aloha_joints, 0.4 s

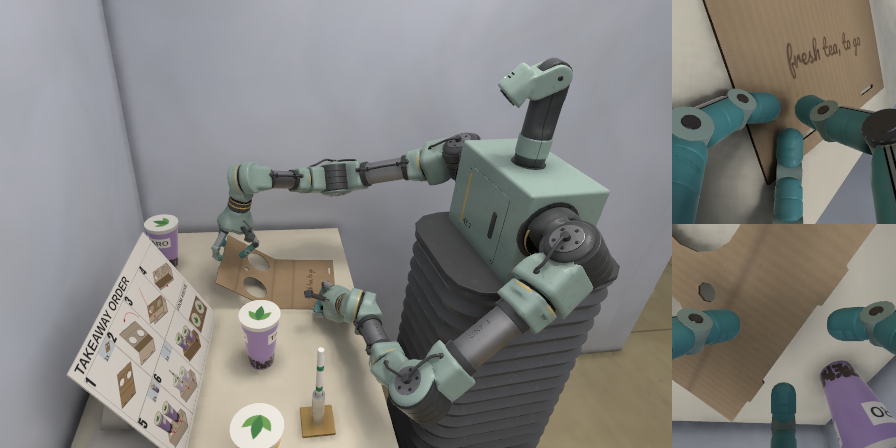R joints 61 33 -46 72 88 -115 71, 647 -321 922, 24 -4 -97, 96 -16 25, 59, tips 0 -38 139, 33 19 140, -33 19 139. L joints 50 13 -92 99 44 -38 -151, 396 -195 817, 18 -80 -58, 12 -57 81, 15, tips 0 17 147, 14 -3 145, -14 -3 145. Torso joints 403. Base. Camera 631 763 1677, -22 -82 -52, -97 22 5
[0.875, 0.223, -1.601, 1.722, 0.761, -0.667, -2.636, 0.10, 0.000, 0.017, 0.147, 0.014, -0.003, 0.145, -0.014, -0.003, 0.145, 1.067, 0.584, -0.798, 1.256, 1.532, -2.009, 1.236, 0.42, 0.000, -0.038, 0.139, 0.033, 0.019, 0.140, -0.033, 0.019, 0.139, 0.403, 0.000, 0.000, 0.000]

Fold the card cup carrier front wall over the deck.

[0.874, 0.216, -1.611, 1.700, 0.766, -0.655, -2.645, 0.15, 0.000, 0.017, 0.147, 0.015, -0.011, 0.148, -0.016, -0.011, 0.148, 1.069, 0.577, -0.797, 1.237, 1.522, -1.999, 1.220, 0.42, 0.000, -0.037, 0.139, 0.033, 0.019, 0.140, -0.032, 0.019, 0.140, 0.402, 0.000, 0.000, 0.000]
